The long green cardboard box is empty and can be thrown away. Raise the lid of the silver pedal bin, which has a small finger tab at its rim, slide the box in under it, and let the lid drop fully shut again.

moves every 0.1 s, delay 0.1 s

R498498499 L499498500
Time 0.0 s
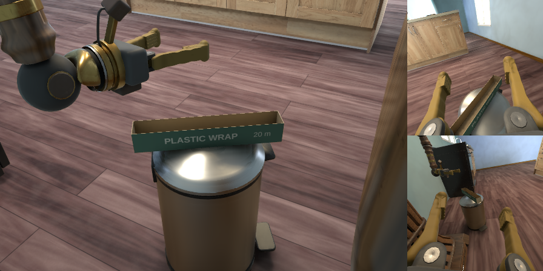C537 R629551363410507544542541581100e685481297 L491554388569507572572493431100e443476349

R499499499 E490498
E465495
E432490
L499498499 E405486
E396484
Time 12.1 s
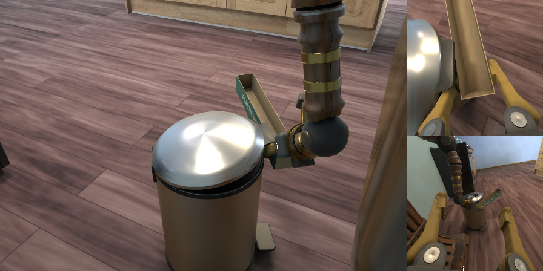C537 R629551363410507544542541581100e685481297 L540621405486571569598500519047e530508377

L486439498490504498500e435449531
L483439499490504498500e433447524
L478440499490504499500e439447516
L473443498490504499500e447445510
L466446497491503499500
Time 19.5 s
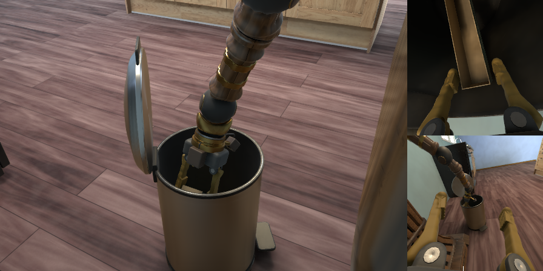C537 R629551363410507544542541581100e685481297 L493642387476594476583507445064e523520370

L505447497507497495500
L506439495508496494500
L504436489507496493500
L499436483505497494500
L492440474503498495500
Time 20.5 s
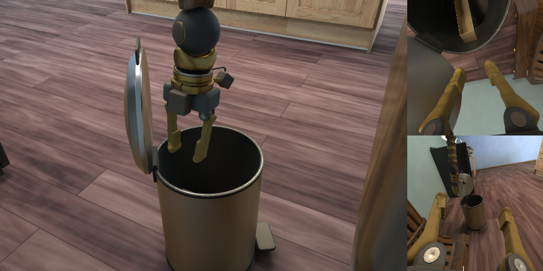C537 R629551363410507544542541581100e684481297 L490598372490599489587503450016e491466385

L471454460500498496500
L467460469501498494500
L459472486503496490500
L450484502505495486500
L443493516506494483500
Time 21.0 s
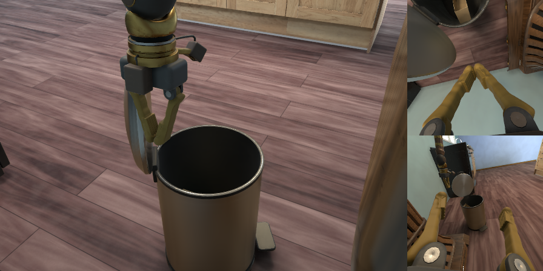C537 R629551363410507544542541581100e684481298 L479582361500600491588496453000e465452370

L440499524507494482500
L446504528506495483500
L458507531505496486500
L472508529504498491500e490522494
L484507523e498518502
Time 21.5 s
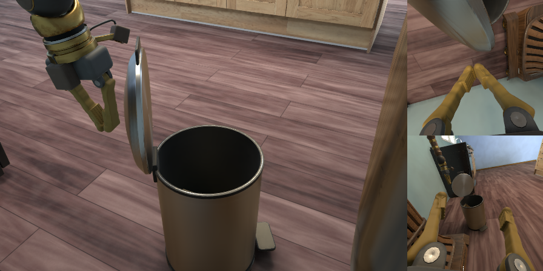C537 R629551363410507544542541581100e685481297 L459583371524597500588478458000e448456354

L492504514
hold
hold
hold
hold
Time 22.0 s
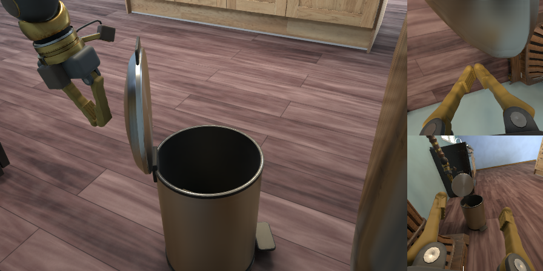C537 R629551363410507544542541581100e685481297 L456585377526597502588477458000e447459354

hold
hold
L499498497
hold
hold
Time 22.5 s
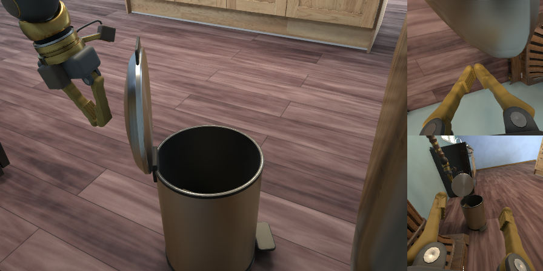C537 R629551363410507544542541581100e685481297 L456585377526597502588477458000e447459354

hold
L503496498
L509495498
L520493500
L531492500
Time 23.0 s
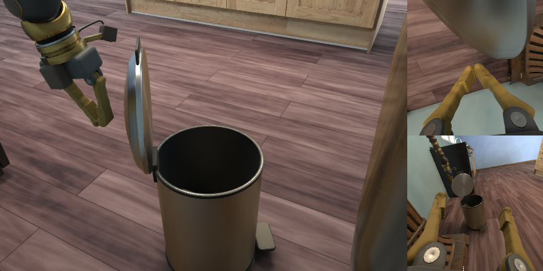C537 R629551363410507544542541581100e685481297 L458585377526597502588477458000e448458355

L542493502
L549494503501499500500
L552498503
L549501503
L539503502500500499500
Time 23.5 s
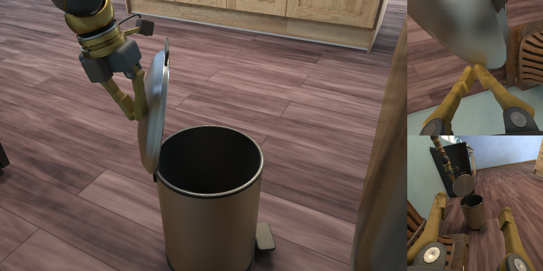C537 R629551363410507544543541581100e685481297 L476584379525597503588478459000e454457361

L528502501
L515500499
L506499499
hold
hold
